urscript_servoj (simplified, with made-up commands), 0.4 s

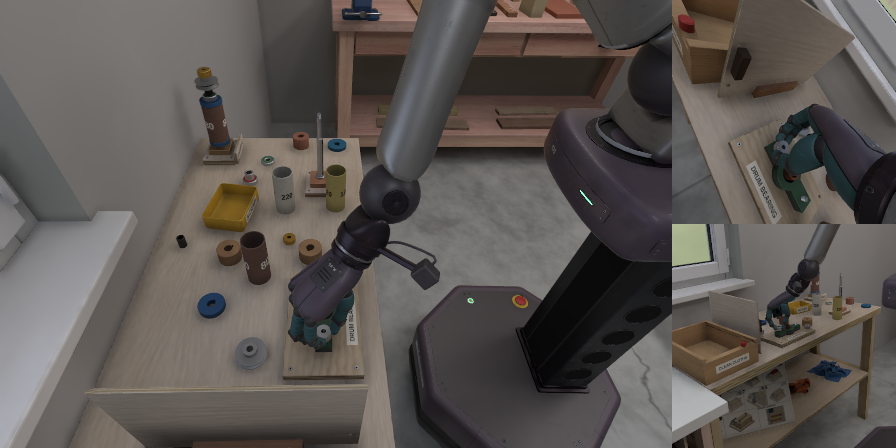R joints 1 55 23 108 8 -14 -37, 519 206 57, -1 0 -100, 80 60 -1, 14, tips 17 31 124, 23 59 124, 6 63 125, -10 40 59, -21 40 53. Torso joints 648. Base. Camera 506 493 572, 0 -71 -70, -100 -1 2
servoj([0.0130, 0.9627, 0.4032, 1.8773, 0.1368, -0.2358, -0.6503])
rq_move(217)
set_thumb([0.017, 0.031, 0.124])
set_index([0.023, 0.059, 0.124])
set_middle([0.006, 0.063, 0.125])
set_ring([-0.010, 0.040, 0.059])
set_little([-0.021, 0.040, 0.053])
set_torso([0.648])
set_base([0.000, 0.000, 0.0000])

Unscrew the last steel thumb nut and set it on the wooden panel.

servoj([0.3781, 1.1661, 0.7787, 1.7139, -0.3653, 0.2147, -0.9573])
rq_move(255)
set_thumb([0.016, 0.053, 0.116])
set_index([0.022, 0.051, 0.122])
set_middle([0.005, 0.051, 0.120])
set_ring([-0.010, 0.041, 0.057])
set_little([-0.021, 0.041, 0.051])
set_base([0.000, 0.000, 0.0002])
